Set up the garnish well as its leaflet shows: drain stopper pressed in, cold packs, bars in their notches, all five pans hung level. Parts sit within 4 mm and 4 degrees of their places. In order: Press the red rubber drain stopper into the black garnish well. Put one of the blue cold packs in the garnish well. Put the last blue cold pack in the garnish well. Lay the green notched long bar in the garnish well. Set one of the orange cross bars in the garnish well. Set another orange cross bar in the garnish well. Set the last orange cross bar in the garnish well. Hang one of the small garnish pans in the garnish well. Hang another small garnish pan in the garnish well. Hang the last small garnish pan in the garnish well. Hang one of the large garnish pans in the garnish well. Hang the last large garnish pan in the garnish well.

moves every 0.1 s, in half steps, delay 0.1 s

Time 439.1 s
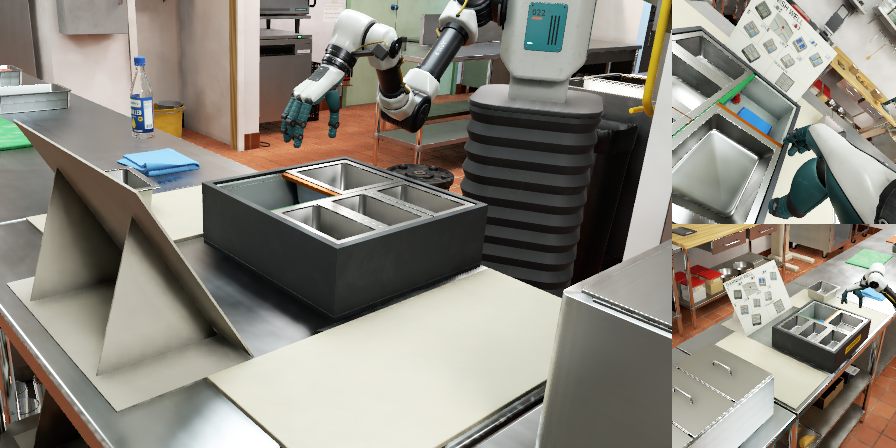C520 R492573584504600504421506439074t507504624i521601625m504586625r487601622l481534562e547569650

R413514565500514500500
R411514564500514500500
R412512563501512502500
R416512561499512503500
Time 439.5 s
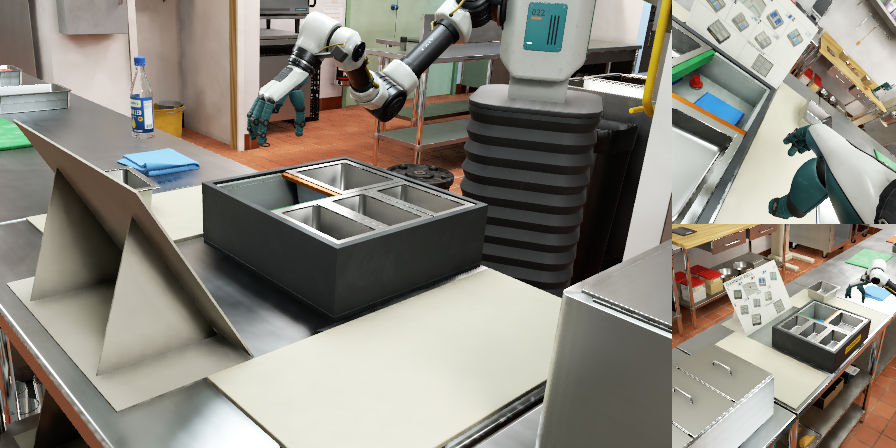C520 R474576596505600505415506447074t507504624i521601625m504586625r487601622l481534562e534565664

R430516554498512501500
R444520542498510501500
R466526528
R483530514
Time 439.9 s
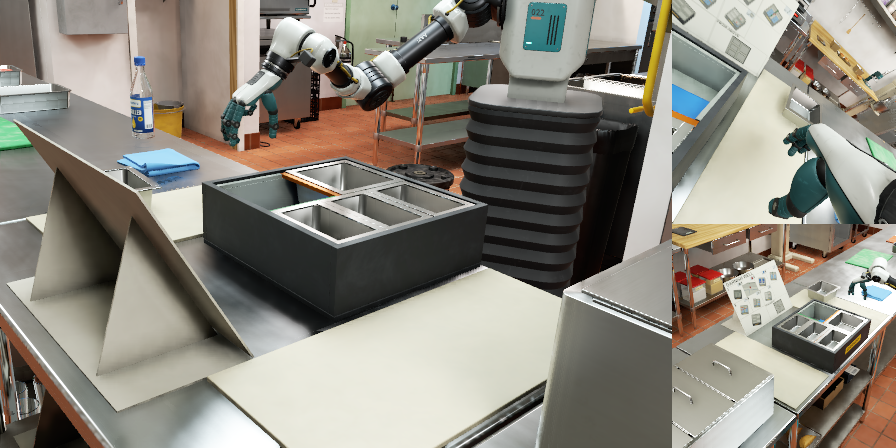C520 R460580606504600504412506453074t507504624i521601625m504586625r487601622l481534562e526561674

R496522505
R501508502
R503498501500502500500
hold
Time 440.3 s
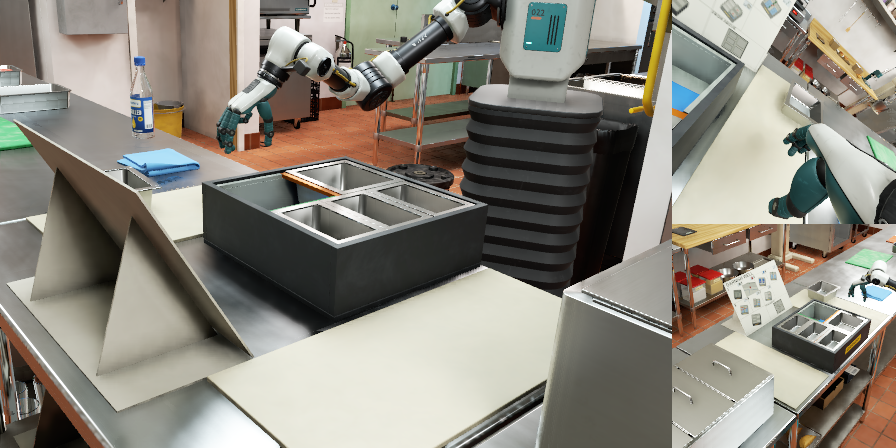C520 R459584607504600504412506454074t507504624i521601625m504586625r487601622l481534562e526561677

hold
hold
B499497502
B499492506
B499485510
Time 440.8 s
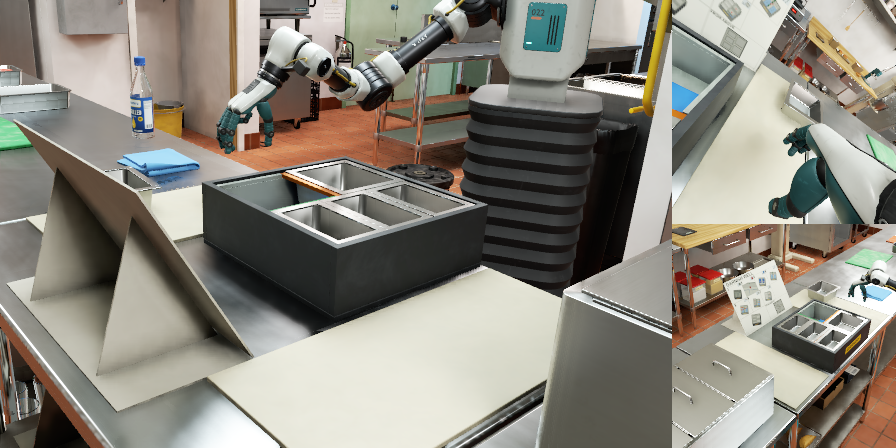C520 R459584607504600504411506454074t507504624i521601625m504586625r487601622l481534562e526561676

R498498504 B498479514
B497474518
B496470521
B496466524
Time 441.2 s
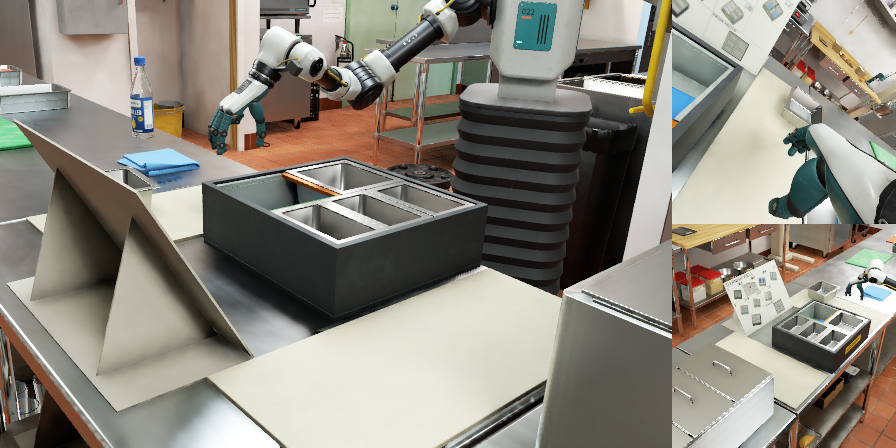C520 R454584604504600504413506451074t507504624i521601625m504586625r487601622l481534562e518561676

B496461527
B496459529
B496457530
B496455531
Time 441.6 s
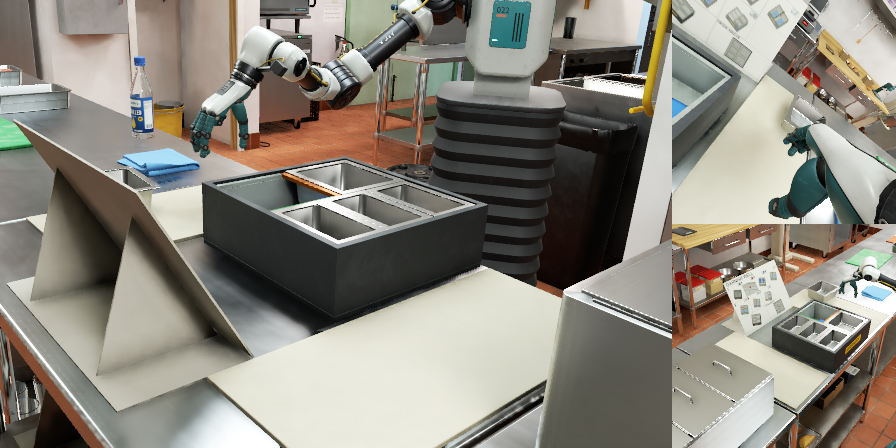C520 R445584597504600505417506444074t507504624i521601625m504586625r487601622l481534562e504561674

B496454531
B496455531
B495456531
B495458529
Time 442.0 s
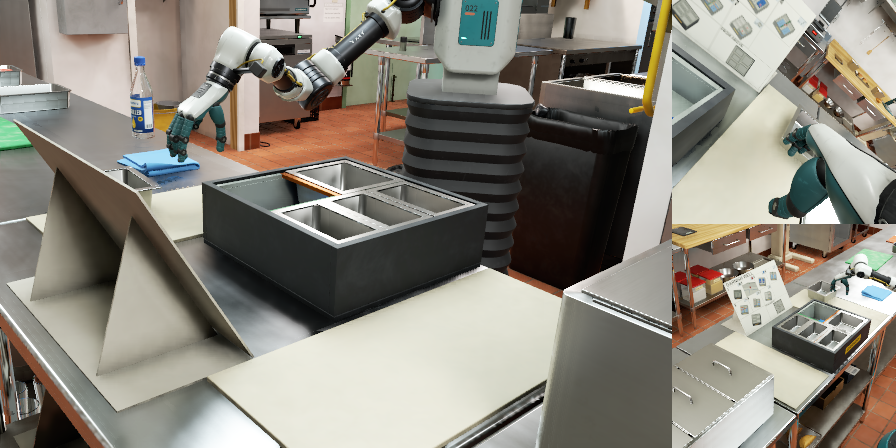C520 R435584588504600505423506436074t507504624i521601625m504586625r487601622l481534562e486561670

B496460527
B497463526
B497467523
B497472519
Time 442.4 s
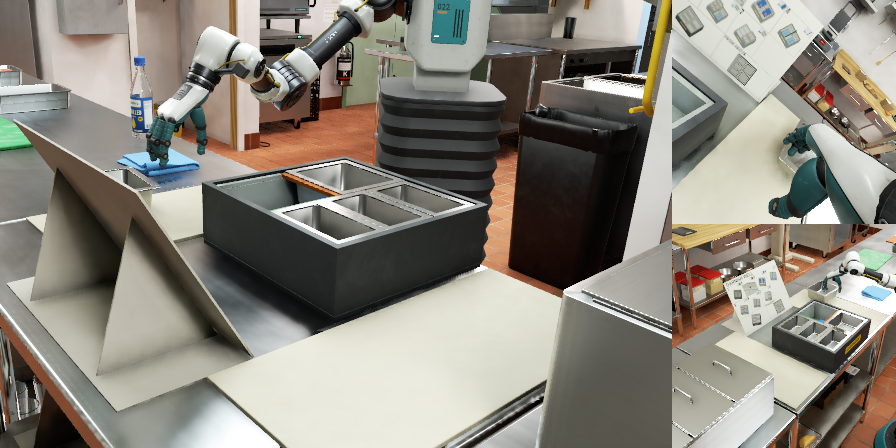C520 R428584579503600505429506430074t507504624i521601625m504586625r487601622l481534562e472561665

B497478515
B498484512
B499489508
B500495504
